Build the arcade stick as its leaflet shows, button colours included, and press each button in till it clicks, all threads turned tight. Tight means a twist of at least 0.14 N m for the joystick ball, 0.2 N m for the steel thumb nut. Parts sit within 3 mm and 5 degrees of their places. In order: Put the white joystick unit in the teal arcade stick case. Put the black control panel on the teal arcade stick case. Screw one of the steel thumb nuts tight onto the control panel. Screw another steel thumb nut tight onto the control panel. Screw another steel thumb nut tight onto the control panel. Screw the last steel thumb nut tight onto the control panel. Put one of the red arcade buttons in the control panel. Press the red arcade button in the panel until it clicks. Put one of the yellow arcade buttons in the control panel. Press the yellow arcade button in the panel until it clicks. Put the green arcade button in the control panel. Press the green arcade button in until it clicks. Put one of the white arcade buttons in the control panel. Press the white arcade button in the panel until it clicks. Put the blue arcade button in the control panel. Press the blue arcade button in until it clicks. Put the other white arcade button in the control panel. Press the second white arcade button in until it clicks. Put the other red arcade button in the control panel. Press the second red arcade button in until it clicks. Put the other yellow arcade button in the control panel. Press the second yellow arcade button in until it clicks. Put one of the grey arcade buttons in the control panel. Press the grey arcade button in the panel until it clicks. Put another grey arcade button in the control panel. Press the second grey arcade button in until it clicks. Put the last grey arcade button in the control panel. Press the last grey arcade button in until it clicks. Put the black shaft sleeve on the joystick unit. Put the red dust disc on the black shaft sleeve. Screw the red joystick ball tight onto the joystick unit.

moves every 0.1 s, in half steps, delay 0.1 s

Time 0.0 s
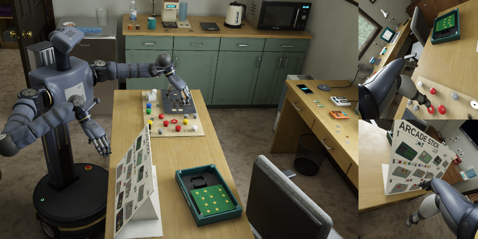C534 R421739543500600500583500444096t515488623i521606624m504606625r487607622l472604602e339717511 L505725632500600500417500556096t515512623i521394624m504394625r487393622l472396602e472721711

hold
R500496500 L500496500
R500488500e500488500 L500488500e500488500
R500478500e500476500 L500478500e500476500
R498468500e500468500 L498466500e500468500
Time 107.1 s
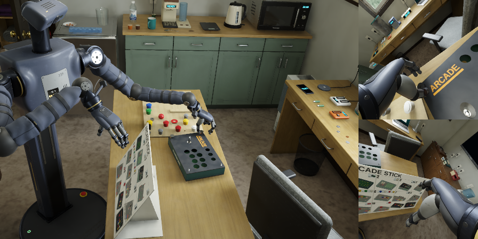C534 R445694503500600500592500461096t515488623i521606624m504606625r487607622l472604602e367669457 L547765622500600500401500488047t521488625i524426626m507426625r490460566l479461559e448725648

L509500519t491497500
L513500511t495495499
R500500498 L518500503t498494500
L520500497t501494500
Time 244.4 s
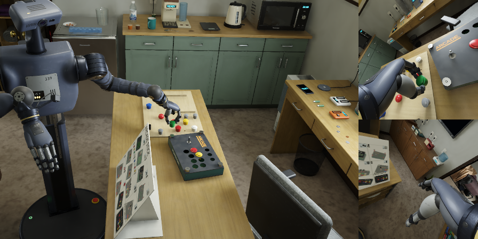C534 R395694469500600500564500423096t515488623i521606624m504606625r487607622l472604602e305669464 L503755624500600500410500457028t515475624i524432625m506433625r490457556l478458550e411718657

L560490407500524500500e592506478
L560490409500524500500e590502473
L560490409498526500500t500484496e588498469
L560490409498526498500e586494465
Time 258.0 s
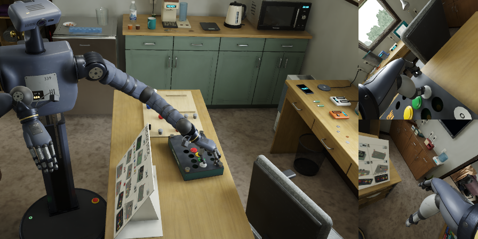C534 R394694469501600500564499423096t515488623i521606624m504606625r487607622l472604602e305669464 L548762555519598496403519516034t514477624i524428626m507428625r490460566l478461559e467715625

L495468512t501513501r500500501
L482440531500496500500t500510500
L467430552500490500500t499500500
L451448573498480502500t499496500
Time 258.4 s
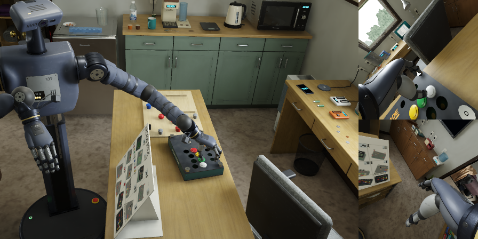C534 R395694469500600500564500423096t515488623i521606624m504606625r487607622l472604602e305669464 L547756558518598497403519515052t516489625i524422626m507422625r490460566l478461559e466713630

L446474589498472504500
L444498595498470506500e435516552
L444510597500472506500e431514550
L442514597500472504500e425514548
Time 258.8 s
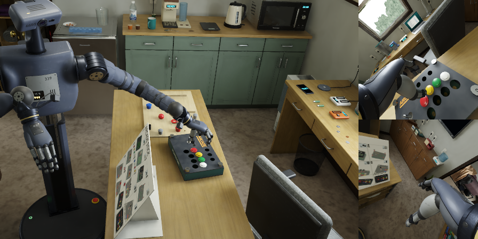C534 R395694469500600500564500423096t515488623i521606624m504606625r487607622l472604602e305669464 L537749576517599498402517497048t515485625i524422626m507422625r490460566l478461560e456715641

L442512597500472504500e421514543
L442512597498474504500e419510539
L442514597498474504500e416506537
L442514597500474504500e416502533
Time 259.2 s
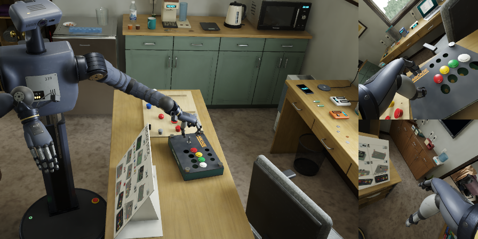C534 R395694469500600500564500423096t515488623i521606624m504606625r487607622l472604602e305669464 L524751596515599500403514478048t515485625i524422626m507422625r490460566l478461560e439717651

L442514595500474504500e418498527
L442514595500474504500e418494523
L444512595498474504500e415496515
L444512595498474504500e410512497
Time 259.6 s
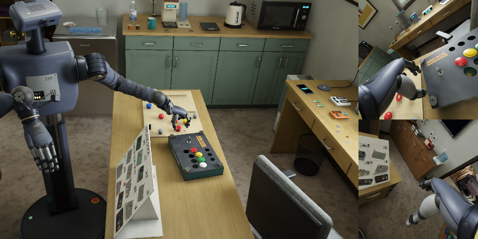C534 R395694469500600500564500423096t515488623i521606624m504606625r487607622l472604602e305669464 L512754617512599501409512460048t515485625i524422626m507422625r490460566l478461560e421717657

L444514595498474504500e412512491
L442514595500474504500e422498497
L442512595500474504500e430484504
L444512597498474504500e434482502
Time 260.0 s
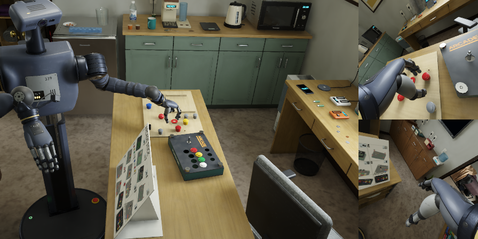C534 R395694469500600500564500423096t515488623i521606624m504606625r487607622l472604602e305669464 L500757637509600502418508443048t515485625i524422626m507422625r490460566l478461560e402718657

L444512597498474504500e440480500
L442514595500474504500e444480499
L444512595500474504500e449490489
L444512595498474504500e456480497
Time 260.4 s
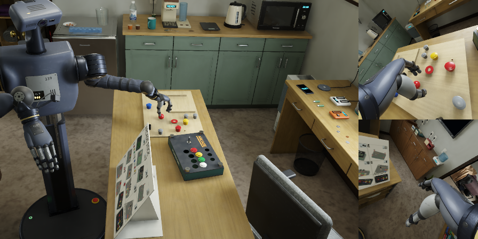C534 R395694469500600500564500423096t515488623i521606624m504606625r487607622l472604602e305669464 L488760658506600502430505428048t515485625i524422626m507422625r490460566l478461560e388714657

L444514595498474504500e464446524
L442514597500472504500e473420540
L444512597498472504500e478434529
L446514589498472504500e483468509
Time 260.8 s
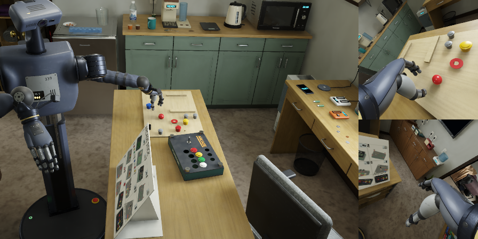C534 R395694469500600500564500423096t515488623i521606624m504606625r487607622l472604602e305669464 L476762678503600501446503416048t515485625i524422626m507422625r490460566l478461560e380704661

L453516579498472504500
L464520560500482502500
L475522541
L487514521
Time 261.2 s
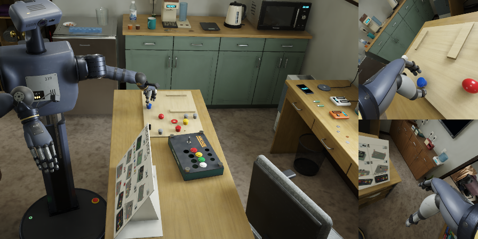C534 R395694469500600500564500423096t515488623i521606624m504606625r487607622l472604602e305669464 L466766695501600500462500408048t515485625i524422626m507422625r490460566l478461560e378700662

hold
hold
hold
L500512500500500502500t500494499i500506499m500505500
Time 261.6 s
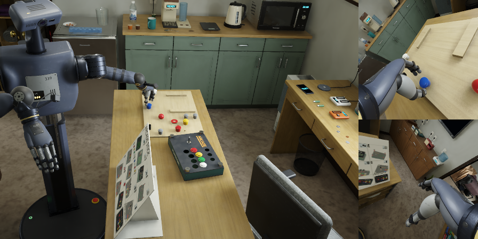C534 R395694469500600500564500423096t515488623i521606624m504606625r487607622l472604602e305669464 L464768698501600500462500408048t515485625i524422626m507422625r490460566l478461560e377700661

L500522500e508500504
L502522500i500506500m500505500e508498504
L500516500t500496500i500504500m500505500e506498502
L500512498i500504500m500505500e502502500
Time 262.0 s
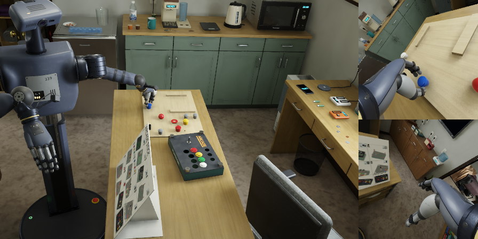C534 R395694469500600500564500423096t515488623i521606624m504606625r487607622l472604602e305669464 L465771698500600500462500408037t515480624i524428625m507427625r490460566l478461560e378700662

Lt500497500i500505500m500505500e502502500
L500502500t500496500i500505500m500505500
Lt500501500i500505500m500505500
Lt500499500i500501500m500501500
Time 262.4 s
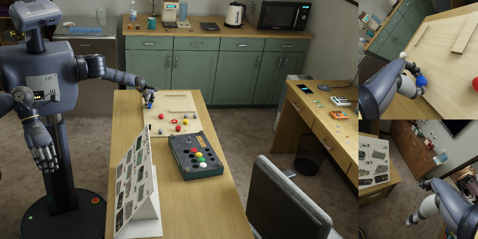C534 R395694469500600500564500423096t515488623i521606624m504606625r487607622l472604602e305669464 L465773697500600500462500408031t515478624i524432626m507432625r490460566l478461560e378700662

Lt501492499i499503499m500502499r500500499l501500499
Lt501484497i499505499m500504498r500500497l501500497
Lt502481495i499508498m499507497e495524486
Li499508498r500500497e492548469
Lt501483496i498511497m499510497r500500497l501499497e494560460
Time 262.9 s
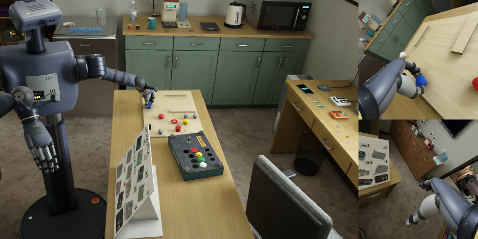C534 R395694469500600500564500423096t515488623i521606624m504606625r487607622l472604602e305669464 L465773697500600500462500408028t515476624i524433626m506433625r490460564l479461557e378702661

Le499558458
Lr500500497e502554460
Lt501482496r500500497l500500498
Le501514488
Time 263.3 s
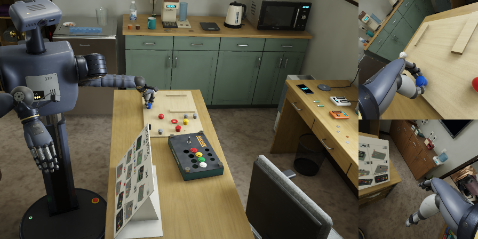C534 R395694469500600500564500423096t515488623i521606624m504606625r487607622l472604602e305669464 L464773697500600500462500408027t515476624i524434625m506434625r490460561l479460555e378714652

Li499509497m500508497r500499497l500500498
hold
hold
L504476494i499509498r500499499l500499499e497474522
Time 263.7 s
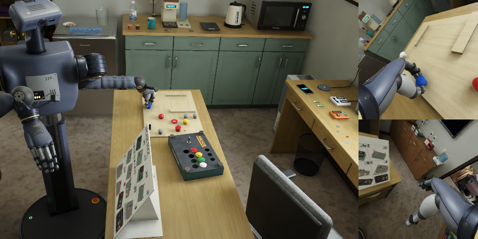C534 R395694469500600500564500423096t515488623i521606624m504606625r487607622l472604602e305669464 L464773697500600500462500408027t515476625i524434625m506434625r490459558l479460552e378716651

L511452485500502500500e495446542
L522444469500510500500e499430548
L533452456500518500500t501482495r499499499l500499499e505430546
L537466446500528500500e510448535
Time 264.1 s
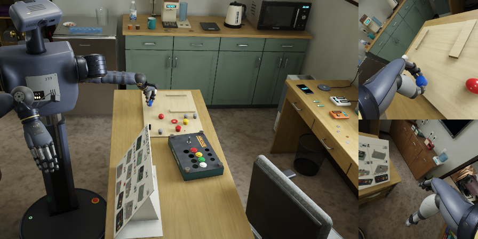C534 R395694469500600500564500423096t515488623i521606624m504606625r487607622l472604602e305669464 L467765694500600500459500409027t515476625i524434625m506434625r490459557l478459551e377707657

L540480442498536500500e509474519
L544488437498538500500e513492511
L546492433500538500500e520514501
L551494427500540500500e523544485
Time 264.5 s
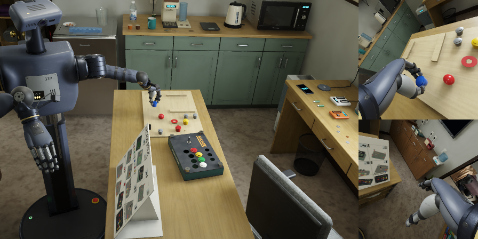C534 R395694469500600500564500423096t515488623i521606624m504606625r487607622l472604602e305669464 L475760682500600500439500421027t515476624i524434625m506434625r490458556l478458551e380700663

L553496425500540500500e526566472
L553496423498538500500e532572464
L551496423498538500500e536566464
L549496425500538500500e537540482
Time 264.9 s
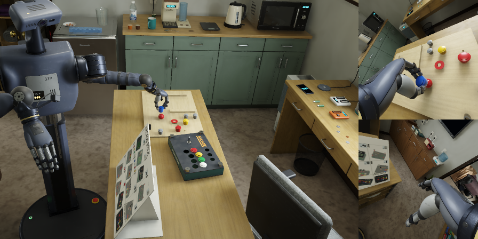C534 R395694469500600500564500423096t515488623i521606624m504606625r487607622l472604602e305669464 L486759666500600500419500442027t515476624i524434625m506434625r490458556l478458551e385711658

L547496425500540498500
L545496423500540498500
L543496422500538500500
L541496420500538500500
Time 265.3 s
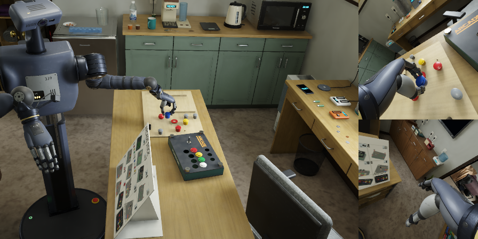C534 R395694469500600500564500423096t515488623i521606624m504606625r487607622l472604602e305669464 L496758650500600501405500467027t515476624i524434625m506434625r490458556l478458551e394716657

L541496420500538500500
L539496416498538500500e554510497
L537496414498538500500e555522485
L535496412498540500500e559516490
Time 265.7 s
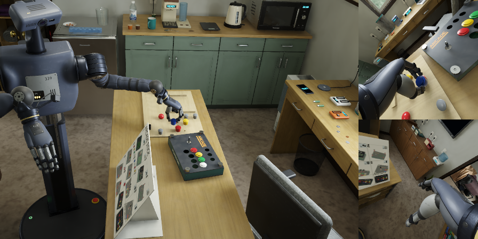C534 R395694469500600500564500423096t515488623i521606624m504606625r487607622l472604602e305669464 L505757632500600501400500495027t514476624i524434625m506434625r490458556l478458551e405717658

L535494412500540500500
L531494414500538500500
L529496414500538498500
L527496414498538498500
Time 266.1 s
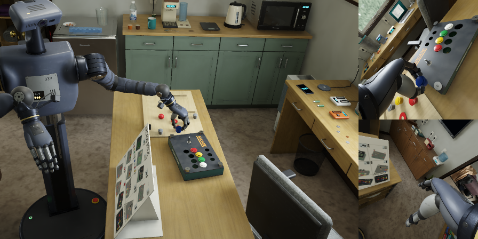C534 R395694469500600500564500423096t515488623i521606624m504606625r487607622l472604602e305669464 L512756613500600501403500524027t514476624i524434625m506434625r490458556l478458551e418718657

L525496415498538500500
L523498421500538500500
L522500429500538500500
L520502437500536500500
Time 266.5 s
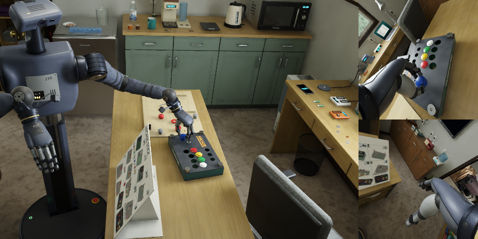C534 R395694469500600500564500423096t515488623i521606624m504606625r487607622l472604602e305669464 L518756595500600500413500550027t514476624i524434625m506434625r490458556l478458551e432716654

L518504443498530500500
L513512453498518500500
L510518463
L507514480
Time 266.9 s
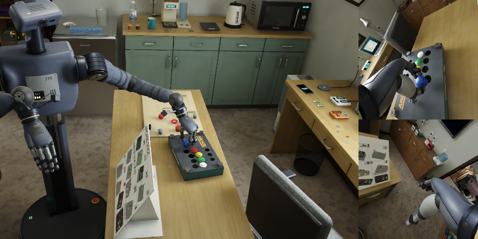C534 R395694469500600500564500423096t515488623i521606624m504606625r487607622l472604602e305669464 L521757583500600500426500567027t514476624i524434625m506434625r490458556l478458551e443714651

hold
hold
hold
hold
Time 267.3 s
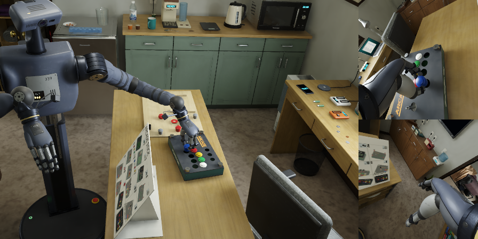C534 R395694469500600500564500423096t515488623i521606624m504606625r487607622l472604602e305669464 L522759581500600500426500567027t514476624i524434625m506434625r490458556l478458551e445715649

L498506498
L498512498
L498516500
L500516500
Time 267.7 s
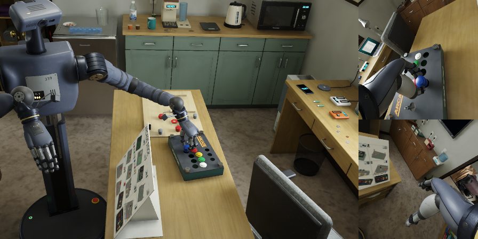C534 R395694469500600500564500423096t515488623i521606624m504606625r487607622l472604602e305669464 L522760580500600500426500567027t514476624i524434625m506434625r490458556l478458551e444716649

L500520500
L500524500
L500516500
L500506500
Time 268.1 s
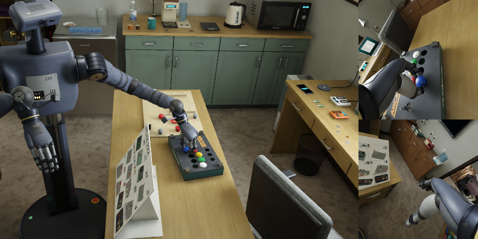C534 R395694469500600500564500423096t515488623i521606624m504606625r487607622l472604602e305669464 L522765580500600500426500567027t514476624i524434625m506434625r490458556l478458551e444717648

hold
hold
L500500500t501491498i499505499m500504499
L500498500t500501500i500501500m500501500
Lt500502500i500498500m500499500
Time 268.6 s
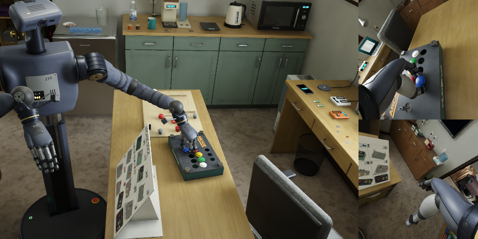C534 R395694469500600500564500423096t515488623i521606624m504606625r487607622l472604602e305669464 L522765580500600500426500567027t514476624i524434626m506434625r490458556l478458551e443717648

L498494500t500502500i500497500m500497500
L498482500496500496500t500503500i500496500m500496500
L500472500493500492500i500497500
L508476494491500487500t500501500i500497500m500496500r500501502l500501502
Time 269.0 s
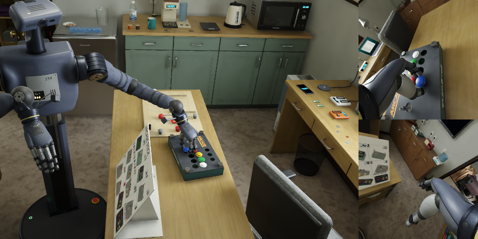C534 R395694469500600500564500423096t515488623i521606624m504606625r487607622l472604602e305669464 L522764580501600499426502567033t514479624i524431626m506431626r490458556l478458551e443717649

L517484485489500487500t501499500r500501504l500501503
L521496481487500487500t501498500l501502506
L521506481487500487500r500501506l500500504
L513514489493500492500l500500502
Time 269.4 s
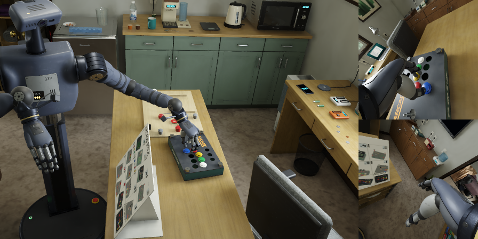C534 R395694469500600500564500423096t515488623i521606624m504606625r487607622l472604602e305669464 L525760578510599491427514567037t515480624i524428626m506427626r490459559l478460554e441719648

L504516496m501500500r500501505l500500502
L500518502500500498500r500500502
L498522502r500500502
Ll501500501
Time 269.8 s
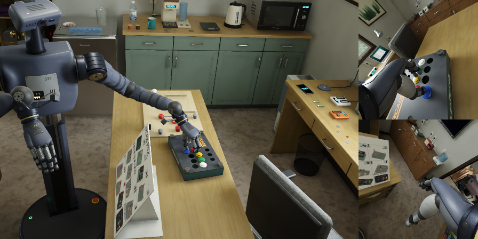C534 R394694469500600500564499423096t515488623i521606624m504606625r487607622l472604602e305669464 L527762576514598487428519566036t515478624i524428626m506427626r490460565l478460557e440721646

L502520500l501500501
hold
Ll500500501
Lt500501501l500501501
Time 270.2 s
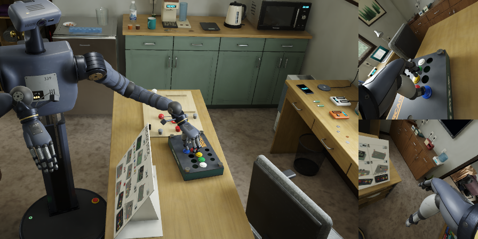C534 R394694469501600500564499423096t515488623i521606624m504606625r487607622l472604602e305669464 L527762576514598488428519566036t515478624i524428626m507427626r490460566l478461559e440721646

hold
L502518504t500506501i499496500m500496500
L503508520t500508501i499494500m500495500
L502494540500498500500t500510501
L502490560498486502500t498512501
L499488574498472502500
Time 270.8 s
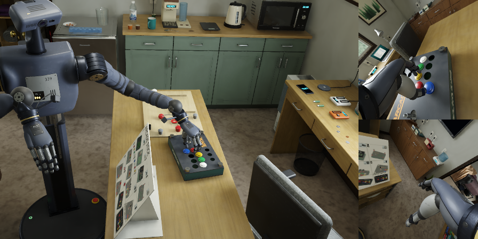C534 R395694469500600500564500423096t515488623i521606624m504606625r487607622l472604602e305669464 L527761581514598488426518565047t516485625i523422626m507423626r490460566l478461559e439720648

L499492588498466502500t500499500
L500496596500464504500t500496499
L502502602500464504500
L499504608500466504500
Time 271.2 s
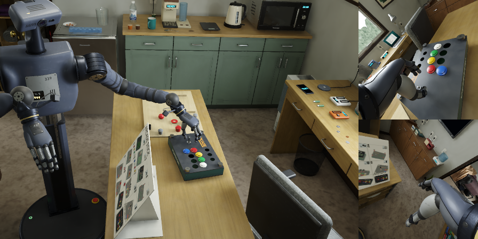C534 R395694469500600500564500423096t515488623i521606624m504606625r487607622l472604602e305669464 L527760600514598490412517545048t515486625i523422626m507422626r490460566l478461559e430720652

L493504610500468504500
L485502607500470504500
L477502607500472502500
L474504605500472502500
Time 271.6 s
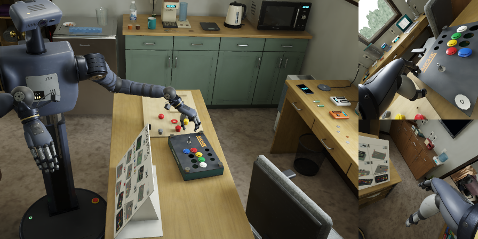C534 R395694469500600500564500423096t515488623i521606624m504606625r487607622l472604602e305669464 L526761624513599492404515523047t515484624i523422626m507422626r490460566l478461559e421720655

L472504600500472502500
L470504594500472504500
L468504590500468504500
L467502586500464504500
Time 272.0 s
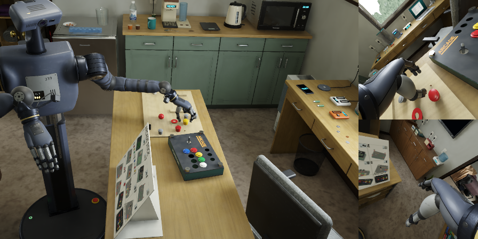C534 R395694469500600500564500423096t515488623i521606624m504606625r487607622l472604602e305669464 L519761645513599495401513502047t515484624i523422626m507422626r490460566l478461559e411718657

L465502586500462504500
L463504586500462504500
L460504590500462504500
L456504592500462506500
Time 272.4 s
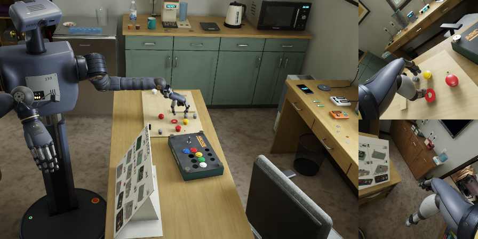C534 R395694469500600500564500423096t515488623i521606624m504606625r487607622l472604602e305669464 L512762663511599497404510475047t515484624i523422626m507422626r490460566l478461559e404719656

L454502595500464506500
L452504597500464504500
L450502597500464504500
L450504595500464504500
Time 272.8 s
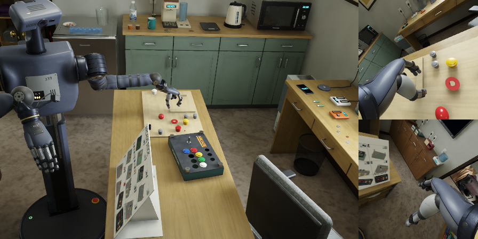C534 R395694469500600500564500423096t515488623i521606624m504606625r487607622l472604602e305669464 L502763684508600499414507450047t515484624i523422626m507422626r490460566l478461559e398718656

L450504595500464504500
L448504595500466504500
L448502597500466504500
L450502597500464504500
